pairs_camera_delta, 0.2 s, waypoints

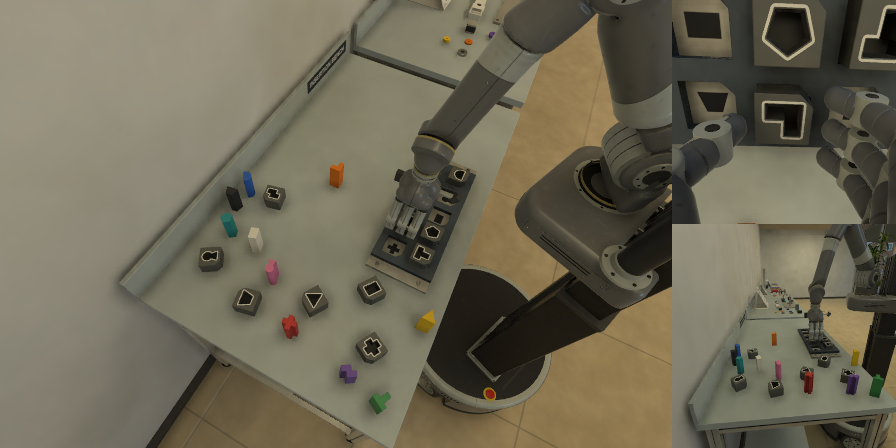R 199 -23 1022, -5 54 84, -47 73 -49, 65, tips 0 -45 176, 30 42 178, 0 44 178, -30 43 178. Base. Camera 927, 3 -52 -85

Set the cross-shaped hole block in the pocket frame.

position x=-8 y=+11 z=-29 rotation rx=-0.1 ry=+4.7 rz=+7.0 grip=+1 thumb thumb_x=+0 thumb_y=-1 thumb_z=+0 index index_x=+0 index_y=+1 index_z=+1 middle middle_x=+0 middle_y=+0 middle_z=+0 ring ring_x=+0 ring_y=+1 ring_z=+0 | base forward=+0 left=+0 turn_left=+0.0
